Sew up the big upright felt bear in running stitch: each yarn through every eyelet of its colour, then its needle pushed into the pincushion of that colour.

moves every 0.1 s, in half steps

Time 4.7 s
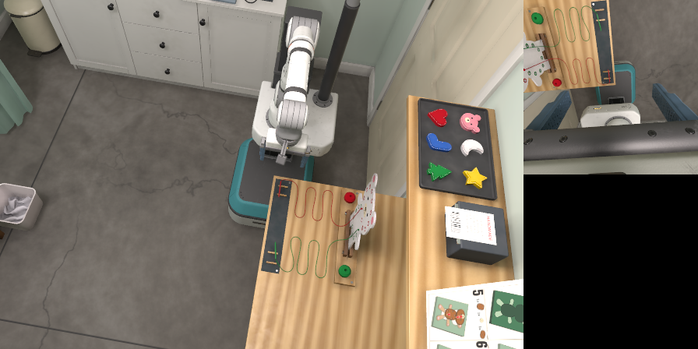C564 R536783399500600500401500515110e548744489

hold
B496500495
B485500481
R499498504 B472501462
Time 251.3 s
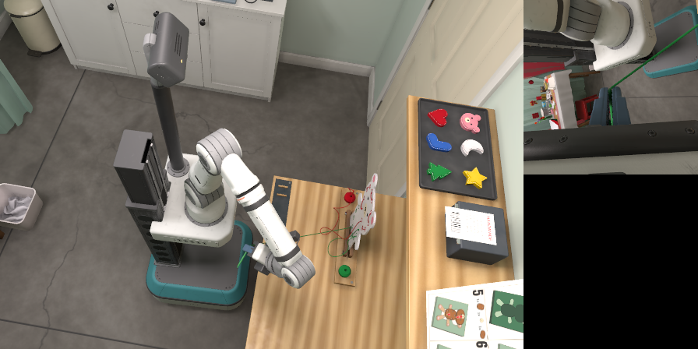C564 R509818341444570544570569481005e488745384

R389444436478488497500
R390444434478488497500
R389444436477490499500
R390444438478490500500
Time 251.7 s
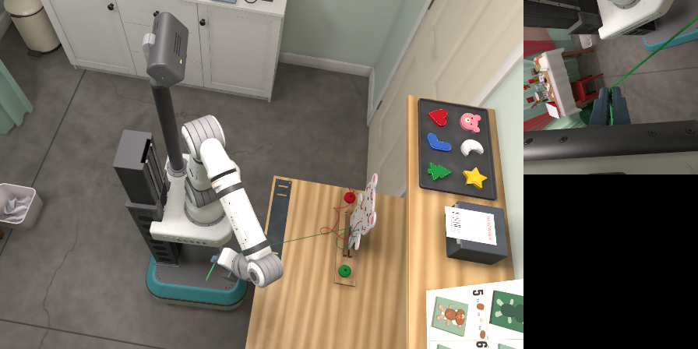C564 R486807328444577529574563475005e479743393

R387444442478490504500
R383442441477492509500
R381442445479492513500
R382442446481492514500
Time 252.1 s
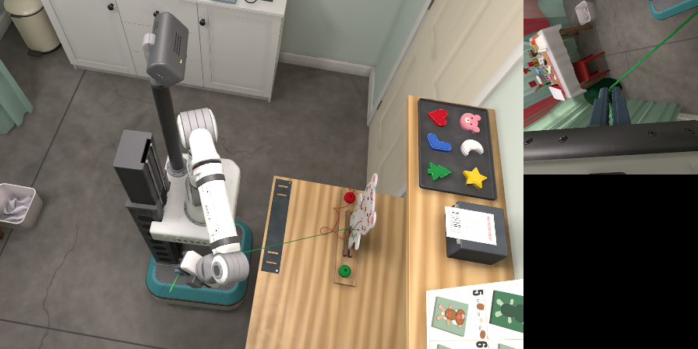C564 R463795317439578514573562470005e475742398

R382442446480492516500
R384444447480494516500
R387444449480494516500
R392446452481494514500
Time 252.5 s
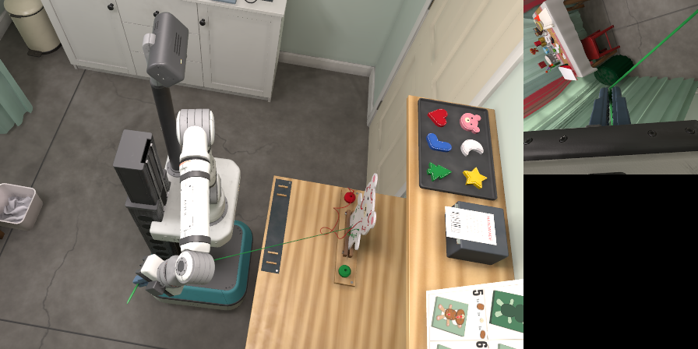C564 R439783306432573501568564464005e474742398

R408454461485496512500
R427462468489496509500
R447472475
R463480483
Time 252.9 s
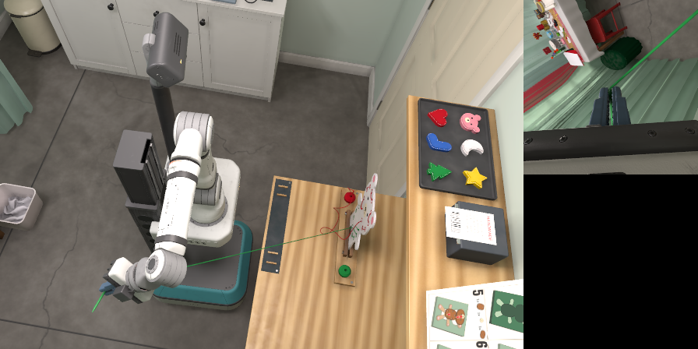C564 R423775299428569494565565460005e473742395

R474488488
R484490492
R492494497499500502500
hold
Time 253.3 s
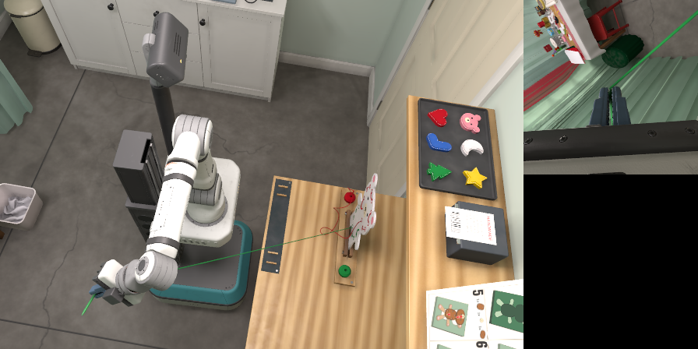C564 R420773297428569494565565460005e473743393

R498500499
hold
hold
hold
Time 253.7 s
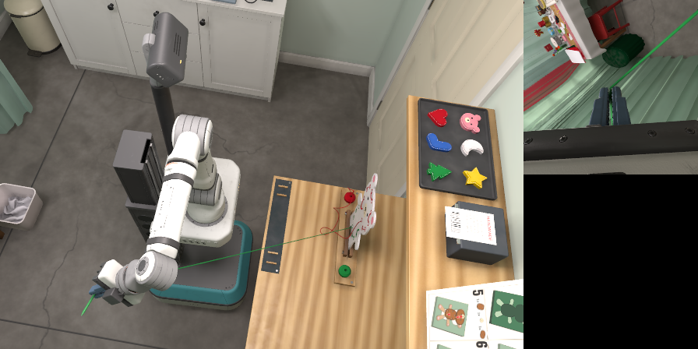C564 R419773297427568494565565460005e473743393

hold
hold
hold
hold
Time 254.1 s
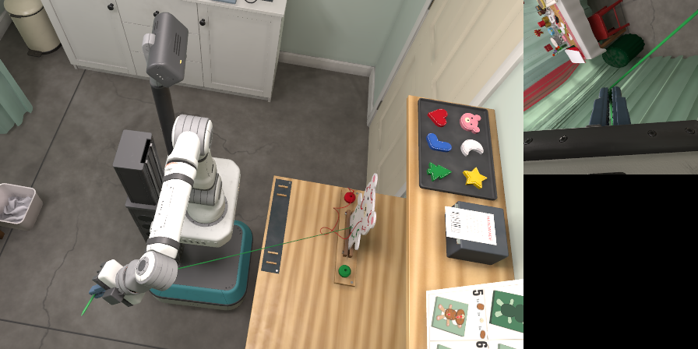C564 R420773297427568494565565460005e473743393

hold
hold
R508498503500498500500
R519494508501496498500
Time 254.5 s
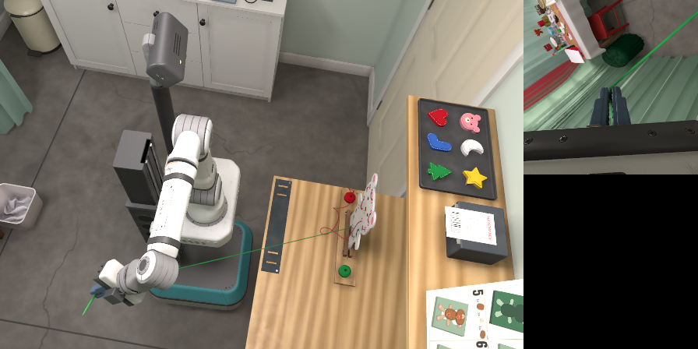C564 R421773298427568493565565461005e473743393

R539488517501494496500
R561484524499490494500
R586478533500486493500
R606472539499484490500
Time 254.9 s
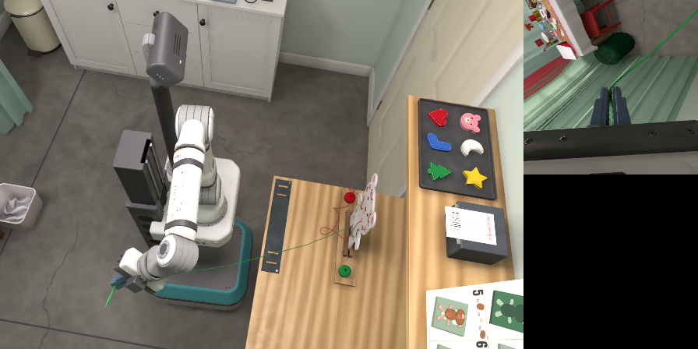C564 R435769303431571487571562466005e474742401

R619468545501482488500
R625468547501480488500
R628466549501480488500
R631466549502480487500
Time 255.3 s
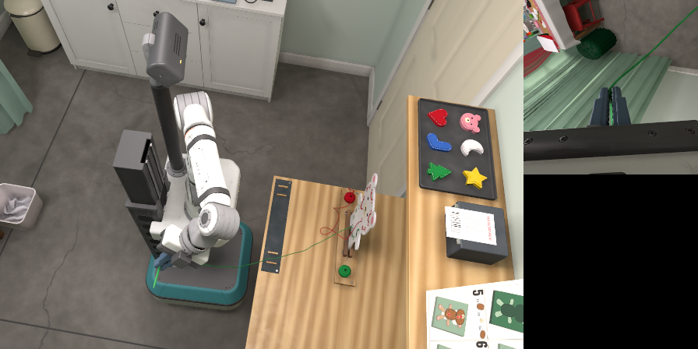C564 R461762313439576478579557477005e472742412

R631466549502478487500
R629466548499478487500
R630466550499480487500
R630468550500480486500
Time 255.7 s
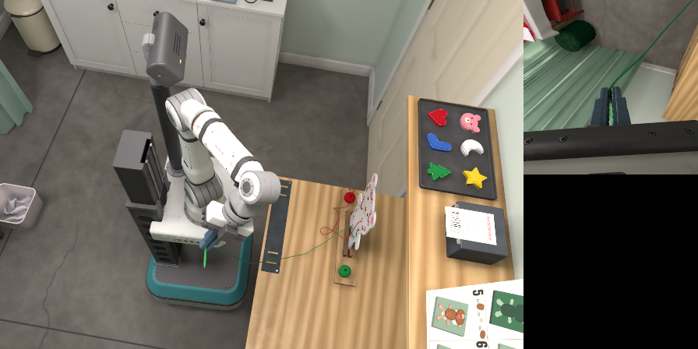C564 R488755324450580468586549489005e467743413

R629470552499478487500
R627470558494478487500
R625472564490478486500
R621474571486476486500
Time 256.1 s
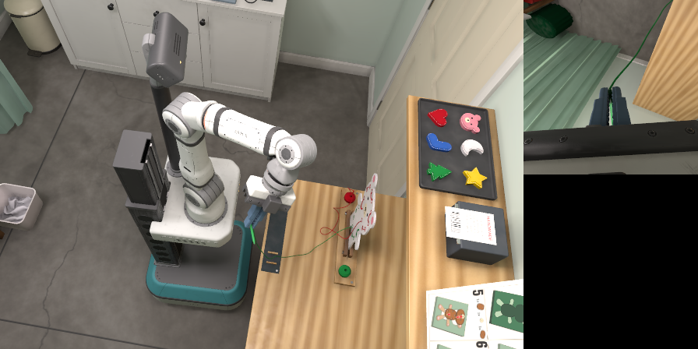C564 R514749336463582457591541501005e467742408

R618476576478474486500
R616476582477474484500
R615478584475474483500
R616480582474474485500
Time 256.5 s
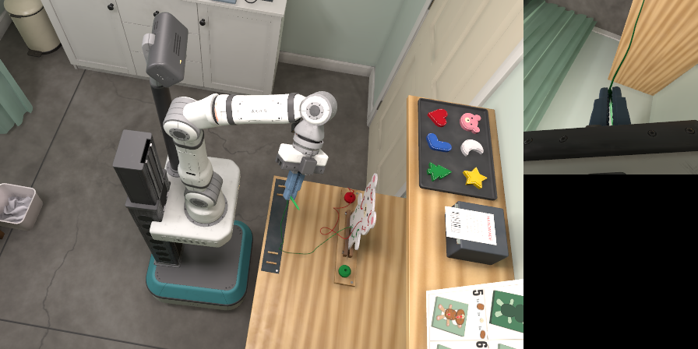C564 R538744353481576437594533512005e467742405

R615482584474472485500
R612486581474472488500
R602504568473472497500
R590526553472474506500
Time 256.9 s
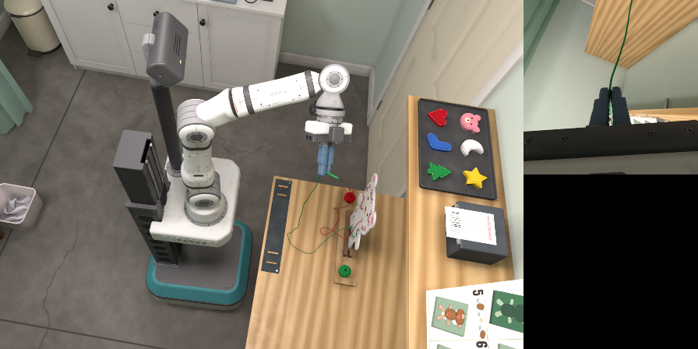C564 R559743369499563422592532524005e474742403

R575556535472472520500
R563580521472472532500
R552604508472474539500
R544618506472476542500
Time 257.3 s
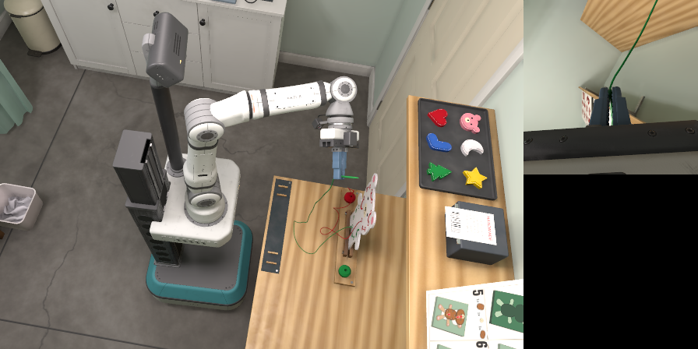C564 R572761373502545411576558531005e480742404

R538626508478478541500
R533626512483480537500
R530624520489484531500
R527624525492488526500
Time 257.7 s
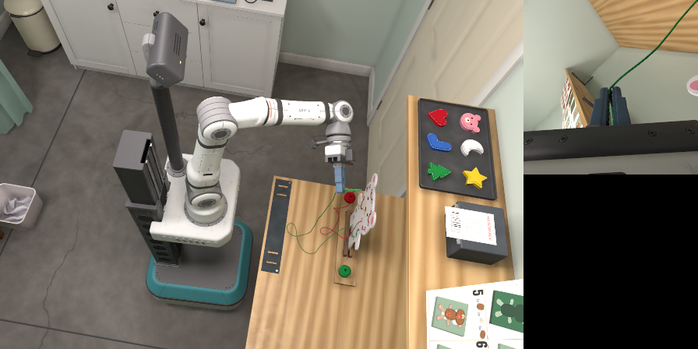C564 R579787376504534406554578531005e488743407

R524624528493490524500
R524624528494490523500
R523622530496490521500
R523622530496490521500
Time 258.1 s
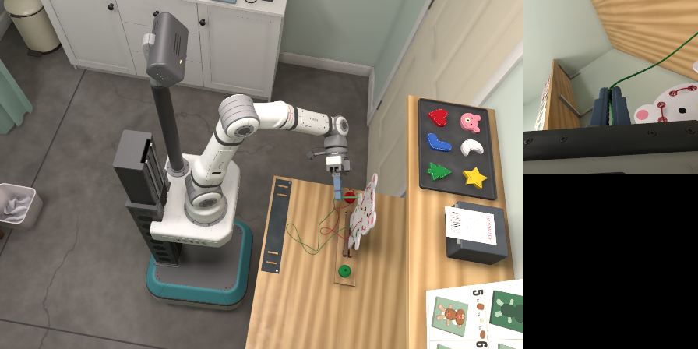C564 R584813382506531405538587531005e502747412

R523622530494490523500
R523624530494490523500
R523624530494490523500
R523624530494490523500
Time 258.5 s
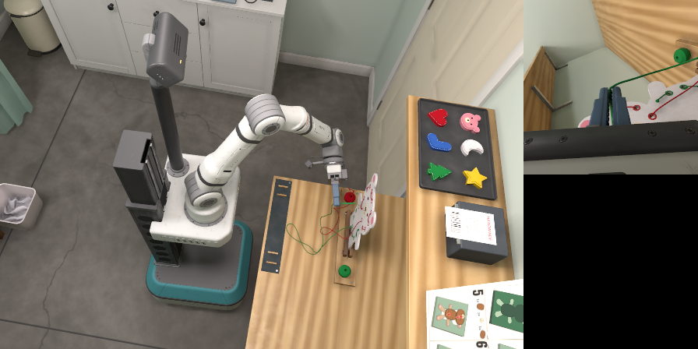C564 R589839388508527404521594528005e521755420

R523622530496490521500
R524620528496492521500
R522610522498492518500
R519600515498494513500
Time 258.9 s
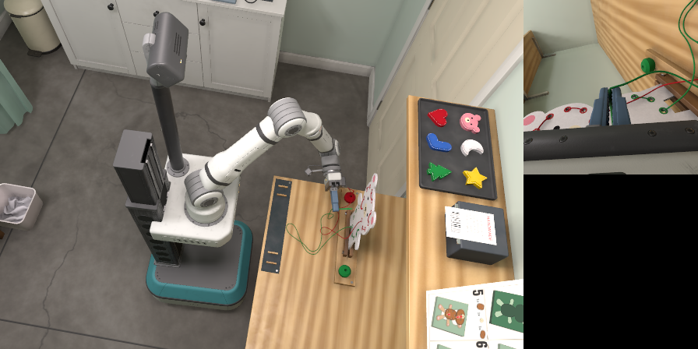C564 R593864394510525404506596526005e538770429

R514584507
R513574502
R513564499
R511560498
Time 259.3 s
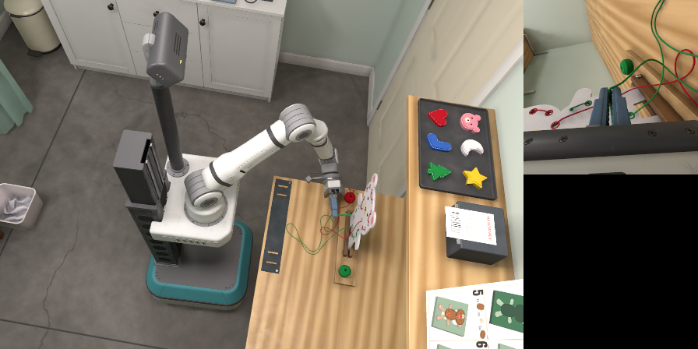C564 R596879394510525404504597526005e548782433

R508546498
R506530499
R503514499
R500504500
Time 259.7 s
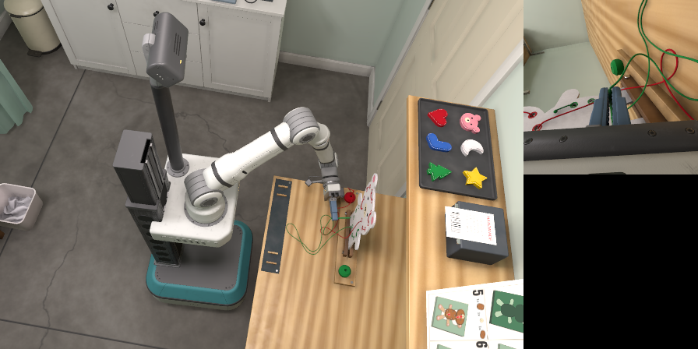C564 R597885394510525404504597526005e552787434

hold
hold
R500498500499500502500
hold
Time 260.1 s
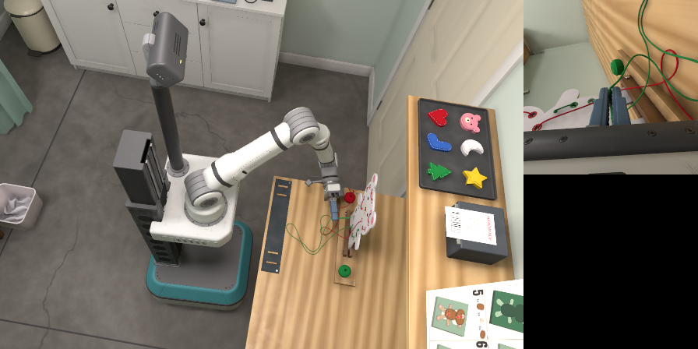C564 R597885394510525404504597526005e552787434

hold
hold
R506500502500498500500
R518498502500496500500
R527498503
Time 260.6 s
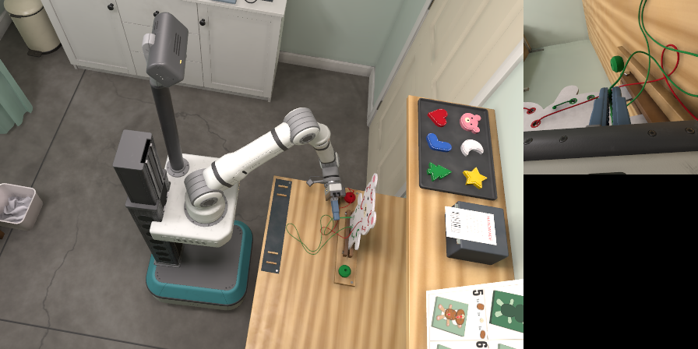C564 R600884394511525404503597525005e552788434

R531498501
R533498501
R535496502
R534496503
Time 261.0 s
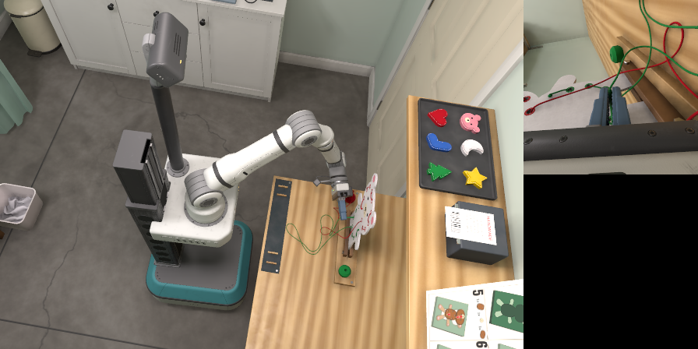C564 R607884395511525404503597526005e554790433

R534498503
R529498500
R522498500500500500526
R512498501
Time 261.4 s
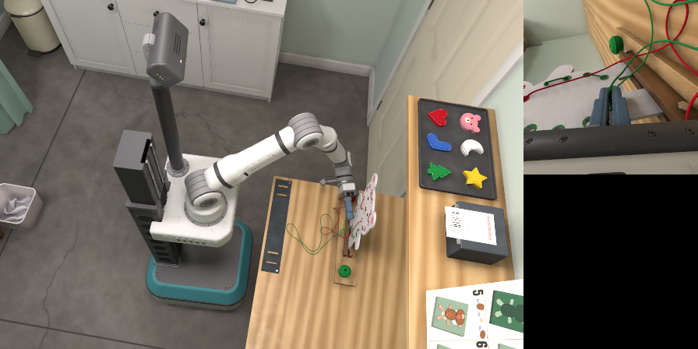C564 R612884395511525404503597526005e556792433

hold
R500500500
hold
hold
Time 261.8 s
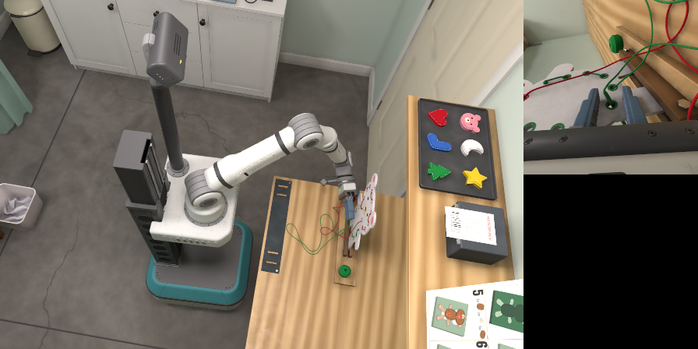C564 R612884395511525404503597525031e556793433

R499500502
R499498509
R497494522
R492488540503504499500
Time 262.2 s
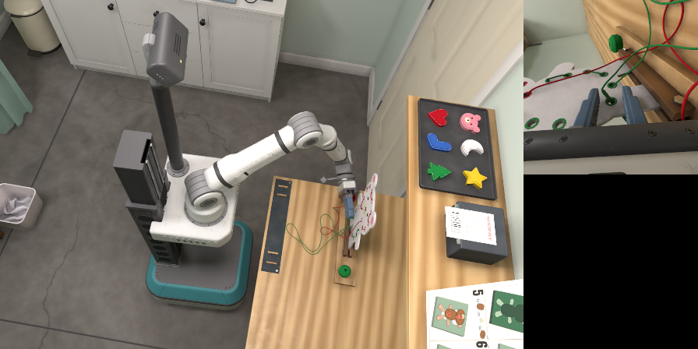C564 R612883398511525404503597526031e555793434

R488484557507508500500
R484480574511514502500
R482478582513520502500
R482478584513522502500
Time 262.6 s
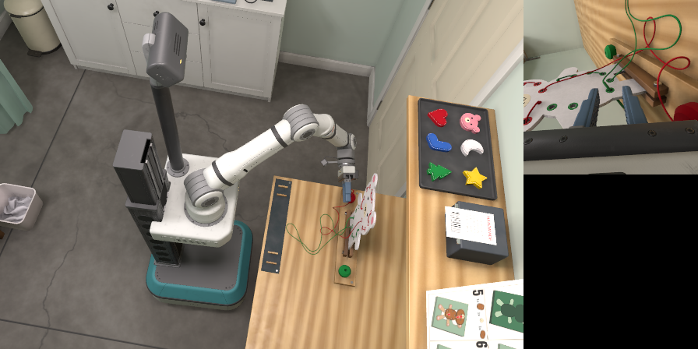C564 R609879414500533406506594533031e552791440

R482480582513522502500
R488482569512518503500
R500486550511514502500
R520490528504510505500
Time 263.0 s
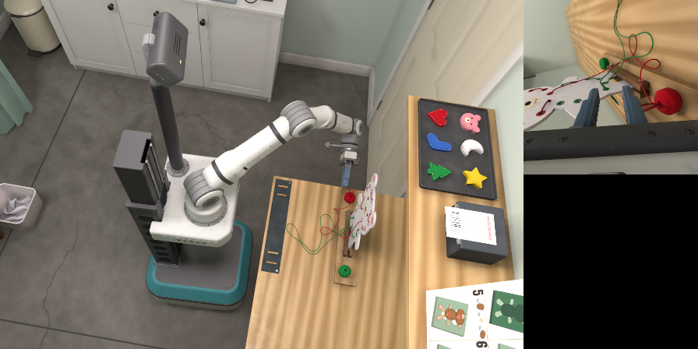C564 R607875427488540409508591539031e551793445

R541492511498506506500
R563492499494504508500
R572492493493502507500
R563496484494502508500
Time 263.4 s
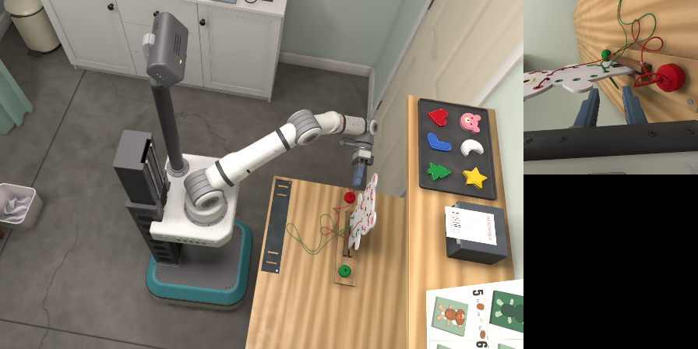C564 R620874427483536408504593536031e557804445

R546500478496502507500
R522508459498504506500
R506516444498504506500
R498522431500506507500
